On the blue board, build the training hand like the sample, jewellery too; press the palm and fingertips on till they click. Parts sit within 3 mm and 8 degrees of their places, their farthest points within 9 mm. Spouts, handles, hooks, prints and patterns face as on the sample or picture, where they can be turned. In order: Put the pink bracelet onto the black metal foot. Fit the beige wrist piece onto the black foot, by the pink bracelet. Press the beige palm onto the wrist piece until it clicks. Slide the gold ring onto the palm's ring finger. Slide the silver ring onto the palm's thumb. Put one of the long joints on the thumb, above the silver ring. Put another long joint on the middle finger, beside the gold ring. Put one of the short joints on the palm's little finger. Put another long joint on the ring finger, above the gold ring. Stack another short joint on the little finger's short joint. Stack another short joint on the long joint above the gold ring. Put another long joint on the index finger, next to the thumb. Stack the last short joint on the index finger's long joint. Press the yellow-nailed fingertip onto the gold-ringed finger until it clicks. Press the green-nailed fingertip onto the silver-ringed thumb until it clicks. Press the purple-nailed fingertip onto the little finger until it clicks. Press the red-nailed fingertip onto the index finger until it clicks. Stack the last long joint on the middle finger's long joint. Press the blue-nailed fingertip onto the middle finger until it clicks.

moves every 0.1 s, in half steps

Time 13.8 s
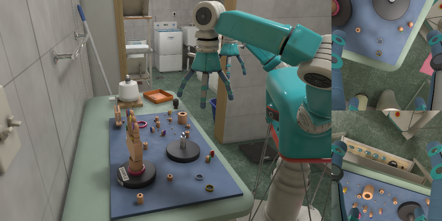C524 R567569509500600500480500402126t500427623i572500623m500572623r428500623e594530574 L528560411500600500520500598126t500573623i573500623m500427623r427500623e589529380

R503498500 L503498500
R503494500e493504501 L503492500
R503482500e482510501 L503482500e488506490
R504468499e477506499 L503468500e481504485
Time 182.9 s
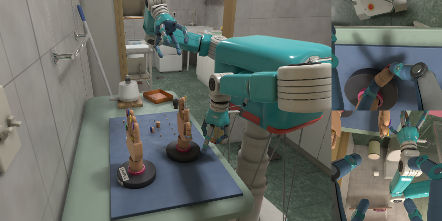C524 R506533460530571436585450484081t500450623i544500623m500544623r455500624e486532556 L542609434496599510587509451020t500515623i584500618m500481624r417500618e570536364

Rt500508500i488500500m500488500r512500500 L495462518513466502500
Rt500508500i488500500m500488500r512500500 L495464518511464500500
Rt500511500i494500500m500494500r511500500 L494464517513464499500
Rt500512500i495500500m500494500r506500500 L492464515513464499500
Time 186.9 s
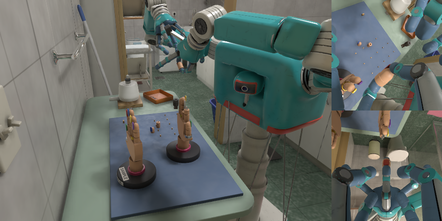C524 R506533460530571436585450484042t500472623i528500623m500528623r472500623e486532556 L512545447468566568470425559020t500515623i584500618m500481624r417500618e580519361

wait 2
L501498501
R504502496t500501500i498500500m500498500r501500500
R507508490501500501500t500505499i493500498m500493498r506500499
R509514483504500502500t500503500i496500500m500497500r503500500
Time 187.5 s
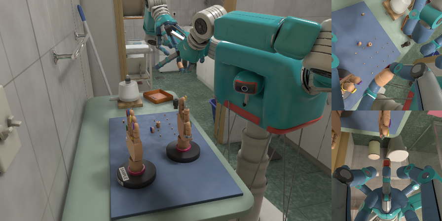C524 R507534459530571436585450484039t500473623i526500623m500526623r474500623e486532555 L512545448468566568470425559020t500515623i584500618m500481624r417500618e580519361

R512518478506498503500t500502499i497500499m500497499r503500499
R513520476t500505499i493500498m500493498r507500498
R513522476501500501500t500501500i498500500m500499500r501500500
R512524478501500501500t500504499i495500499m500495499r505500499
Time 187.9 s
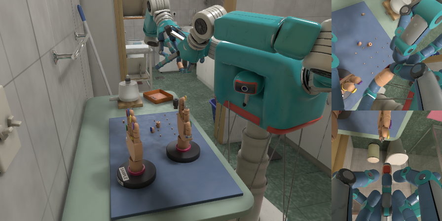C524 R509539454529573438586451483029t500478622i520500622m500520621r479500622e486533550 L512545448468566568470425559020t500515623i584500618m500481624r417500618e580519361

R512524478t500498501i503500502m500503502r497500502
R512522481t500499501i503500501r498500501
R510518485
R509512489
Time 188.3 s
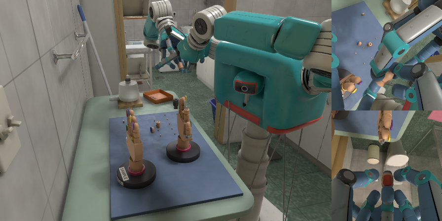C524 R511545449529573439586452483032t500477623i522500623m500523623r477500623e485535547 L512545448468566568470425559020t500515623i584500618m500481624r417500618e580519361

hold
hold
Rt500504500i496500500m500495500r503500500
Rt500505500i495500500r504500500
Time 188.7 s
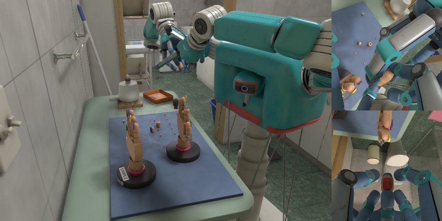C524 R511546448529573439586452483029t500479623i521500623m500521624r478500623e485536546 L512545448468566568471425559020t500515623i584500618m500481624r417500618e580519361

Rt500505500m500494500r504500500
Rt500505500i495500500m500494500r504500500
Rt500505500i495500500m500494500r504500500
Rt500505500i495500500m500494499r504500500
